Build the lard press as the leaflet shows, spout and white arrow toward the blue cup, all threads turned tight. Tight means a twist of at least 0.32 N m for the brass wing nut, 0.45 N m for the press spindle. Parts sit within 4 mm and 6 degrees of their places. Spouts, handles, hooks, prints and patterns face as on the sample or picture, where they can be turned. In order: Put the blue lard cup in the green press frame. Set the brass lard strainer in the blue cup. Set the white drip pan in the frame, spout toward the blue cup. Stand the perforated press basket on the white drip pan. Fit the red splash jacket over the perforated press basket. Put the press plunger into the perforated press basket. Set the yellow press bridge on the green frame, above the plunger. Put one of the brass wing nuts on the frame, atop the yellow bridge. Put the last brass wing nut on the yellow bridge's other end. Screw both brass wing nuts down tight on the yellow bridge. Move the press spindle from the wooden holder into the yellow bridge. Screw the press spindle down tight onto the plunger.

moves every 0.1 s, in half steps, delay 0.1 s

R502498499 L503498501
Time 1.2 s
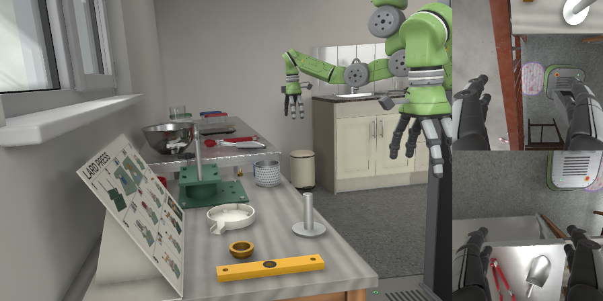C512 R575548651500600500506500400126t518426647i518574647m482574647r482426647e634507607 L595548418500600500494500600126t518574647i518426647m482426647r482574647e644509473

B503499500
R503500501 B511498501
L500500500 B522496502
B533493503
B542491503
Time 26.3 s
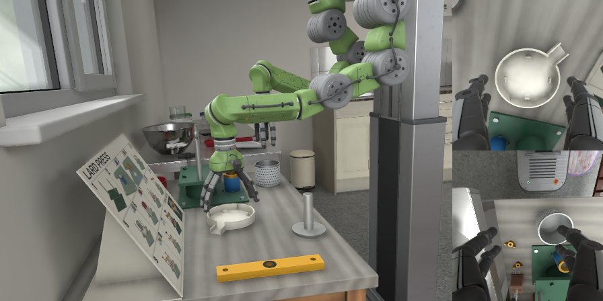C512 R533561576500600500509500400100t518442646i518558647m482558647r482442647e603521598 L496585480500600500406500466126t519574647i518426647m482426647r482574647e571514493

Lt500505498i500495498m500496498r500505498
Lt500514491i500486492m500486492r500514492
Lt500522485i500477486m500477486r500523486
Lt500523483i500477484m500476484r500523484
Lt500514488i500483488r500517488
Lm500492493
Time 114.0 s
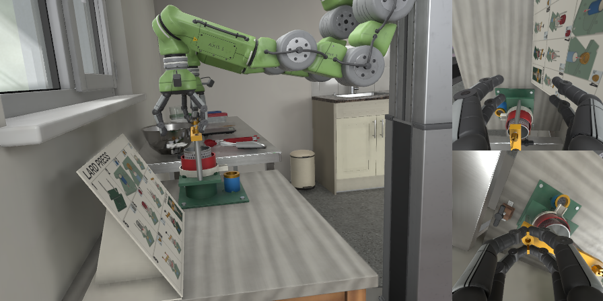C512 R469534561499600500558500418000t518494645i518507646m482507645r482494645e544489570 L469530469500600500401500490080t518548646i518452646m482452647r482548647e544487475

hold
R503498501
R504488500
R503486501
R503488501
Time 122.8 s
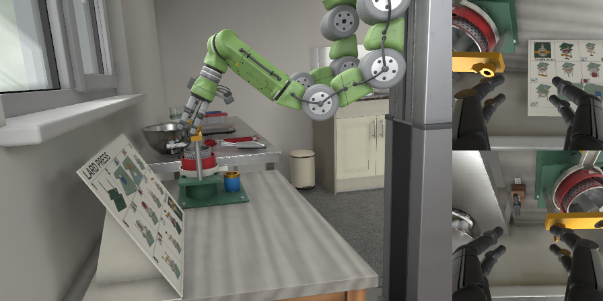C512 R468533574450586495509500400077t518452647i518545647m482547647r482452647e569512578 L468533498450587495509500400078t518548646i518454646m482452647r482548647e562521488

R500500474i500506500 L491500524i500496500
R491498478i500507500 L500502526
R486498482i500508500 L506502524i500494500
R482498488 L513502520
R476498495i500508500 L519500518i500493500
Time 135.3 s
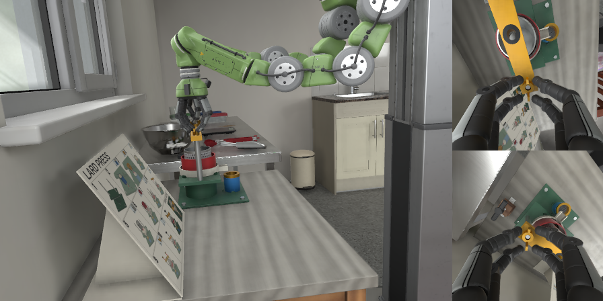C512 R469535561500600500573500431018t518485647i518519647m482514647r482485646e544488570 L473536515500600500598500479012t518514647i518486646m482485646r482515646e543501495

Rt500505500i500495500m500494500r500505500 Lt500495500i500504500m500504500r500496500
Rt500505500i500495500m500495500r500505500 Lt500495500i500504500m500504500r500496500
R502498499t500505500i500495500m500495500r500500499 Lt500495500i500504500m500504500r500498500
Rt500505500i500495500m500496500r500500499 Lt501500500i500499500m500504500r500501500
Rt500504500i500498500 Li500499500m500504501
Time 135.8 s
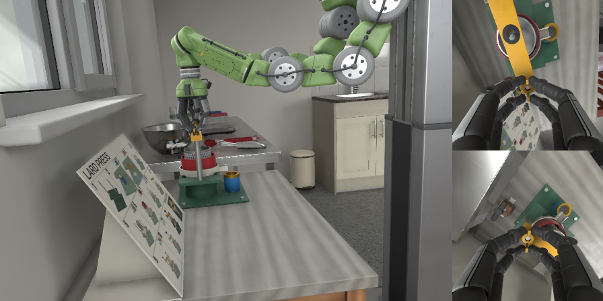C512 R469536561500600500573500431005t518492647i518513647m482507647r482489647e544488570 L473536515500600500598500479002t518508647i518490647m482491646r482511647e543501495

Rt500510495i500484493m500484492r500519493 Lt500493497i500510496m500507497r500491496
Rt500521486i500468480m500468478r500535480 Lt500480489i500528485m500524485r500473485
Rt500530477i500457466m500458464r500545466 Lt500470480i500541471m500538470r500459472
R502496499500502500500t500529479i500458468 L504498498500504500500t500468477i500543466m500540466r500457467
R502496499501522502500t500528480r500543467 L504496498500522500500m500539468r500458468
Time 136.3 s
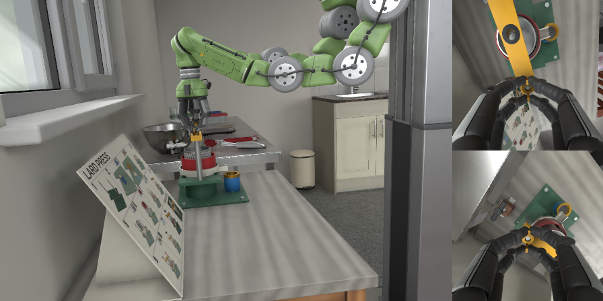C512 R469536561500600500573500431000t519496645i518510646m482504646r482491646e544489570 L473536515500600500598500479000t519506646i518492646m482495645r482509645e543501495

R504496498501548502500r500542468 L502496499500542500500t500469479
R504496498500576500500i500459469m500459466 L502496499500566500500r500459469
R502496499500596500500 L504496498501584502500
R502496499500604500500i500461470 L504496500501594502500
R504496498500602500500 L503496501500594500500
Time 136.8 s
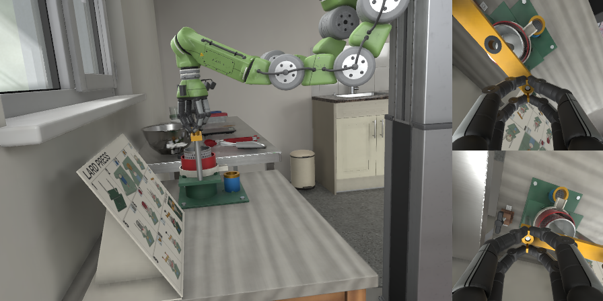C512 R469536561500600500531500405000t519495645i518508645m482505646r482492645e544492570 L473536515500600500579500438000t519505645i518492646m482495645r482508645e544499495

R502496499500588500500i500462471m500457465r500540470 L503496501500594500500
R502496499500570500500 L504496500500592500500
R502496499500548500500 L504496498500578500500
R502496499500532500500 L504496498500562500500
L504496498500544500500
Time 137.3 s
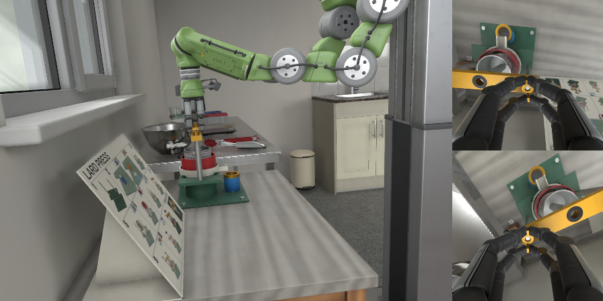C512 R469536561500600500462500407000t519494646i518507645m482506646r482493645e543496570 L473536515501600500510500400000t519504645i518492646m482495645r482509645e545495495

R502496499500506500500 L504496500500530500500
Ri500463472r500539470 L504496500500516500500
hold
Lt499472480m500538470r500457468
hold
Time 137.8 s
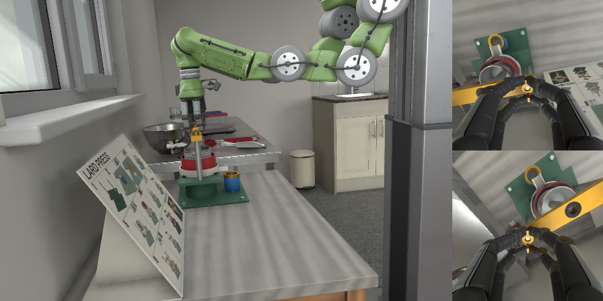C512 R469536561500600500456500410000t519494646i518507645m482506646r482494645e543496570 L473536515501600500487500401000t519503645i518490646m482496645r482509646e545494495

R502496499500504500500 L504496500500506500500
R502496499500516500500 L504496498500518500500
R502496499500528500500t500531478i500464473m500456464 L504496498500532500500
R502496499501532502500e497496499 L504496500500540500500e496496500
R502496499501534502500 L504496500500540500500i500545465m500537471r500457467
R502496499500536500500 L504496498500526500500
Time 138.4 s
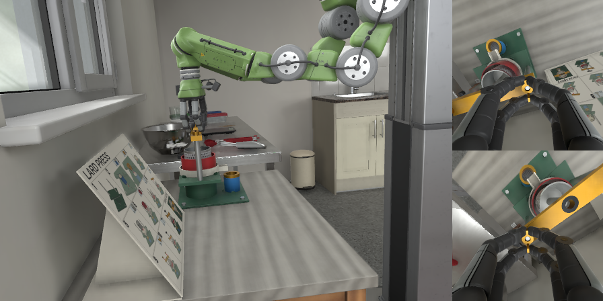C512 R469536561500600500443500418000t518493646i518506645m482507646r482494645e543496570 L473536515501600500470500405000t519503645i518490646m482497645r482510646e545493495

R502496499500534500500i500466475r500537471
R502496499500522500500 L504496498500506500500t500473481i500546464m500535472
Ri500467476m500454463r500536472
hold
hold
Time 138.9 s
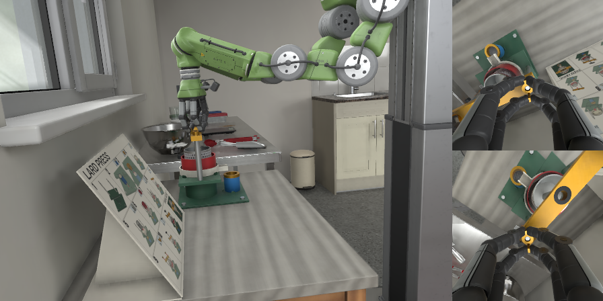C512 R469536561501600500429501430000t518492646i518505644m482508647r482495645e542497570 L473536515500600500461500408000t519502645i518489646m482498644r482511646e545493495

Rt500518490i500482490m500473485r500520488 Lt500486492i500527486m500520489r500474487
Rt500499500i500499500m500499500r500501500 Lt499500500i500501500m500501500r500499500
Ri500501500m500501500r500499500 Lt500501500i500499500m500499500r500501500
Rt500499500i500502500m500501500r500499500 Lt500502500m500499499r500501500
Rt500500499i500502499m500501499r500499499 Lt500502499i500500499m500499499r500501499
Rt500499499i500503499m500501499r500498499 Lt500502499i500499499m500498499r500501499
Rt500495499i500507501m500506499r500493500 Lt500508500i500495499m500491500r500505499
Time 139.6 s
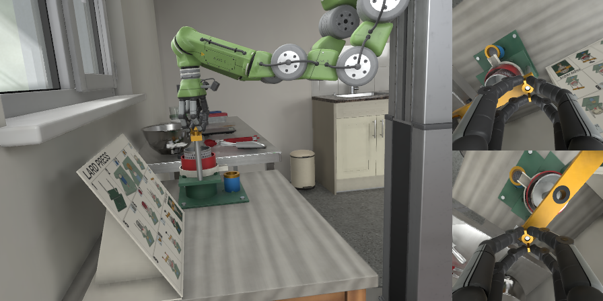C512 R469536561500600500427500431003t518488647i518507645m482511647r482492646e542496570 L473536515501600500459500409003t519505645i518486647m482495645r482514647e545493495

Rt501494500m500507500r500493501 Lt500509501i500495499m500490501r500506500
Rt501496500i500506502m500504500r500494501 Lt500508502i500496500m500492502r500504501
Rt501500500 Li500500501r500500501
R504488500t500496500i500508501m500505500r500492501 L503488501i500503500m500498501r500497500
R504468500t500494501i500508501m500506500r500492501 L503470501i500503500
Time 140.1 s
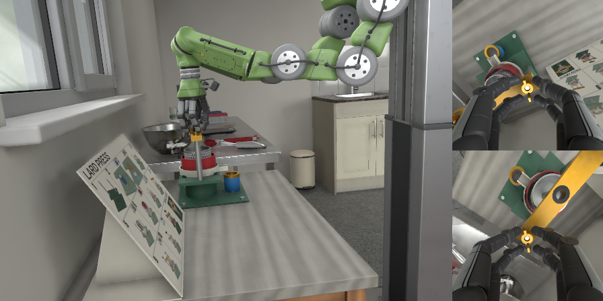C512 R469536560500600500427500431015t519483646i518514646m482517647r482485646e542496570 L473536515501600500459500409018t519515646i518481646m482485646r482519647e545493495

R502456510500492500500t500494500i500507500 L508458492m500499500
R503456527500476500500 L518458477
R498474551500460500500 L529472457
R491498571500452500500 L538490442
R482530584500446500500 L540504441
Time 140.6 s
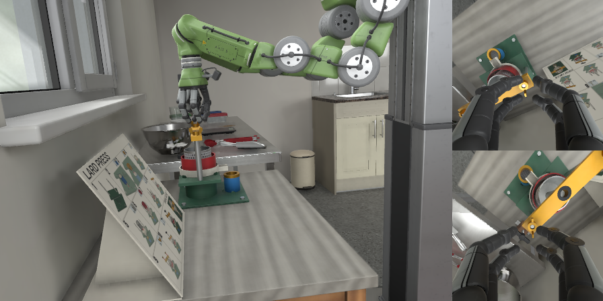C512 R468528566500600500439500421029t519477646i518522647m482523647r482478647e542490572 L476528510500600500459500409016t519515647i518484646m482484646r482516646e548488492

R472562586500444500500 L532510453e532504478
R464582574501446502500 L521510469
R462590553501448502500 L512508482
R469588524501450502500 L507502491
R477580492501452502500
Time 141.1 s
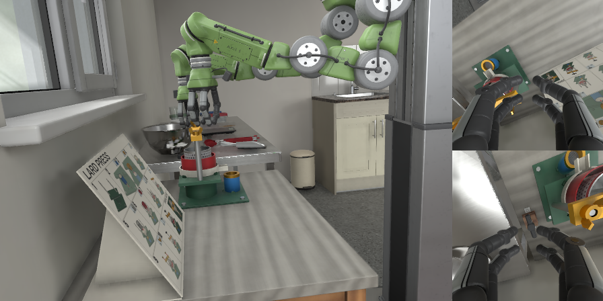C512 R461544586501600500484500401030t519477646i518523646m482523647r482478647e536493581 L483530499500600500459500409015t519515647i518484646m482484646r482516646e556490487

R486564478501464502500
R494544476
R500528485500496504500
R504514494
R504506498
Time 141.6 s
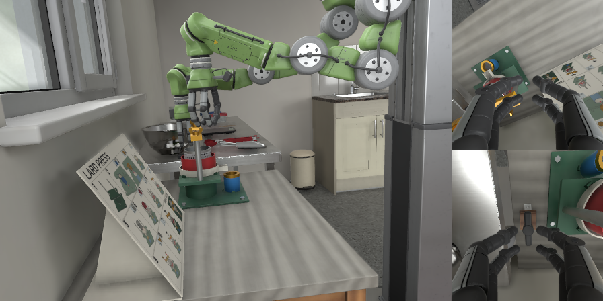C512 R456559583500600500509500400030t519477646i518523646m482523647r482478647e534497580 L483530499501600500459500409015t519515647i518484646m482484646r482516646e556490487

R503502501500500500500
hold
hold
L504500498
hold
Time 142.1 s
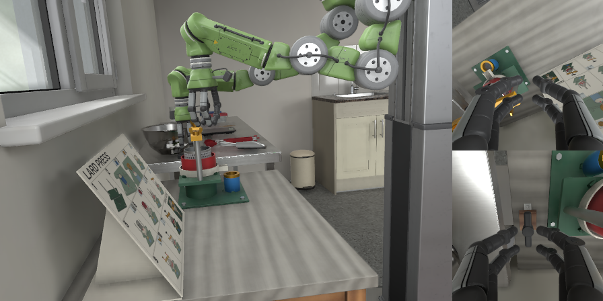C512 R456561583500600500509500400030t519477646i518523646m482523647r482478647e534498580 L483530499501600500459500409015t519515647i518484646m482484646r482516646e556490487

hold
R504498498
hold
R504498498
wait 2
R504516498
R506534498
R504542500
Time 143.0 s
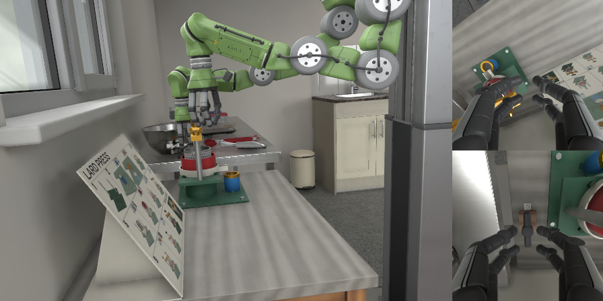C512 R456562583500600500509500400030t519477646i518523646m482523647r482478647e534498580 L483530499501600500459500409015t519515647i518484646m482484646r482516646e556490487

R503540501t500502500i500497500m500497500r500504500
R503530501t500504500i500495500m500495500r500506500
R504518498t500504500m500495500
Rt500504500i500495500m500494500r500506500
Rt500504500i500495500m500494500r500506500
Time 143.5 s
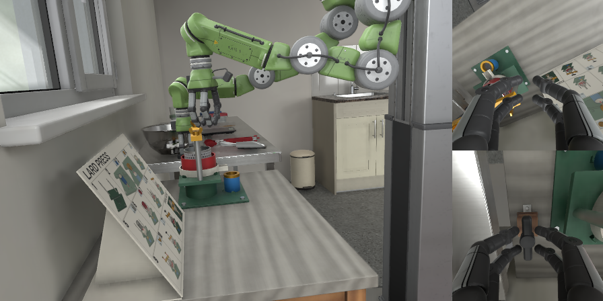C512 R456571583500600500509500400023t519480646i518519646m482519647r482482647e534501580 L483530499501600500459500409015t519515647i518484646m482484646r482516646e556490487

Rt500504500i500495500m500494500r500506500
R504498500t500504500i500495500m500494499r500506499
Rt500504500i500495500m500500499r500501499
Rt500505498i500491497m500490496r500511496
Rt500517491i500474486m500471485r500529484
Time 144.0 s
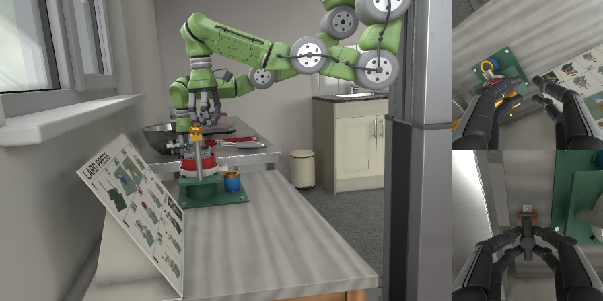C512 R457571583500600500509500400013t519485647i518514647m482515647r482486648e534501580 L483530499501600500459500409015t519515647i518484646m482484646r482516646e556490487

Rt500528483i500460472m500457472r500543471
Rt500531481i500457468m500454467r500546466
hold
hold
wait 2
R504494500
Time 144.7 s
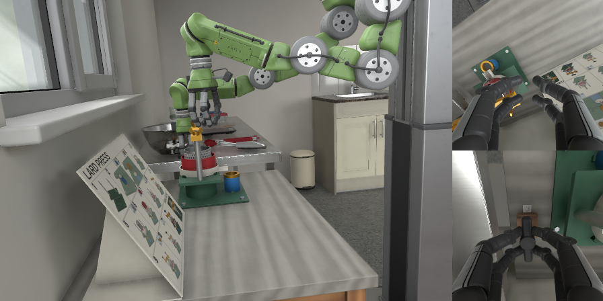C512 R457572583500600500509500400009t519487645i518512646m482513646r482488646e534501580 L483530499501600500459500409015t519515647i518484646m482484646r482516646e556490487

hold
hold
hold
R502476499
R502456499
R504438500
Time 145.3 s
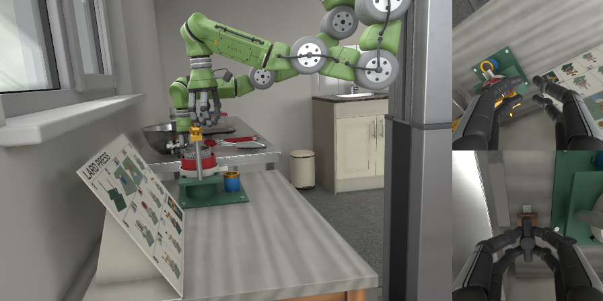C512 R457570583500600500509500400009t519487645i518512646m482513646r482488646e534501580 L483530499501600500459500409015t519515647i518484646m482484646r482516646e556490487

R506430499500498500500
R504418498500496500500
R503410497500494500500
R501394491500490500500 L502498499
R499384483499484498500
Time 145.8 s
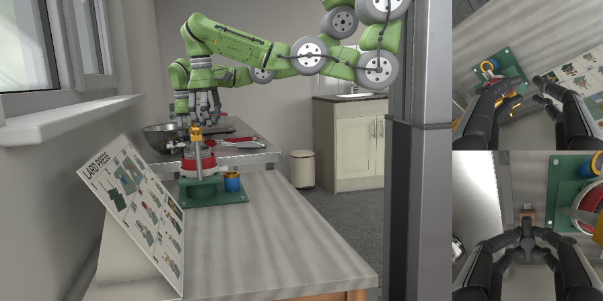C512 R457551583499600500512500401009t519487645i518512646m482513646r482488646e535495580 L483530499501600500459500409015t519515647i518484646m482484646r482516646e556490487

R498386470499476498500
R500400454502468499500
R500416430502454499500
R504430413502442499500
R514430405500434500500e494450455
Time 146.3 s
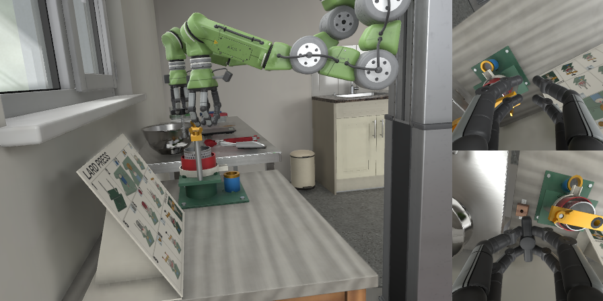C512 R456525573500600500537500407009t519487645i518512646m482513646r482488646e532479575 L483530499501600500459500409015t519515647i518484646m482484646r482516646e556490487

R527428406500430500500
R545438407500434500500e518472455
R557456410499442498500e527492456
R559480420499454498500
R553496436500464500500
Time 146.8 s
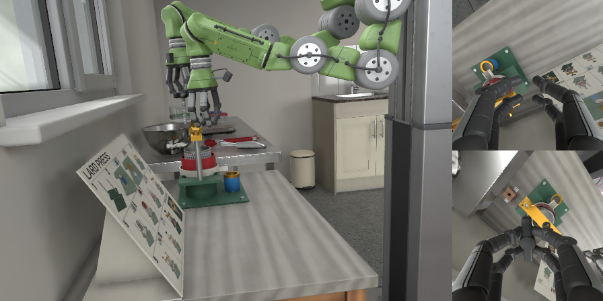C512 R463510548499600501582501443009t519487645i518512646m482513646r482488646e536470563 L483530499501600500459500409015t519515647i518484646m482484646r482516646e556490487

R539512459499478498500
R523516477
R510514493
R504508500500500500500
R503504501
